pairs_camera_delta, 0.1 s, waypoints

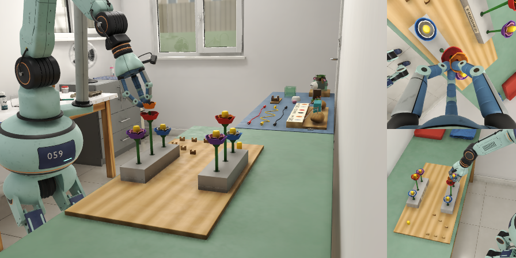R -152 -81 1100, 37 93 5, 3 4 -100, 2, tips 0 -10 146, 8 4 146, -8 4 146. Base. Camera 406, -3 -97 -25

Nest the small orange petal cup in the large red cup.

position x=+0 y=+4 z=+2 rotation rx=+0.1 ry=+0.0 rz=+0.0 grip=-2 thumb thumb_x=+0 thumb_y=+2 thumb_z=-1 index index_x=-5 index_y=-2 index_z=-2 middle middle_x=+4 middle_y=-2 middle_z=-1 | base forward=+0 left=+0 turn_left=+0.0
